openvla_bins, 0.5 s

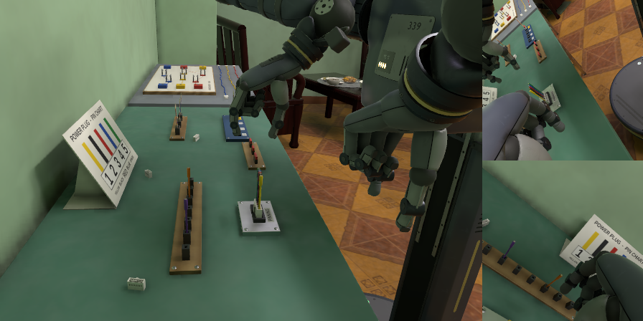R 25 -54 651, -11 92 39, -99 -6 -13, 31, tips 15 15 125, 15 79 125, 6 43 74, -10 40 66, -22 39 60. L 159 42 398, -4 92 39, 10 40 -91, 35, tips 15 -12 125, 15 -81 126, 6 -43 74, -10 -40 66, -21 -39 60. Base. Camera 383, 3 -92 -39

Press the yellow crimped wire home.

133 97 152 128 128 128 83 128 128 128 128 128 128 128 128 128 128 128 128 128 128 128 128 128 128 128 128 128 95 128 128 128 128 128 128 128 128 128 128 128 128 128 128 128 128 128 128
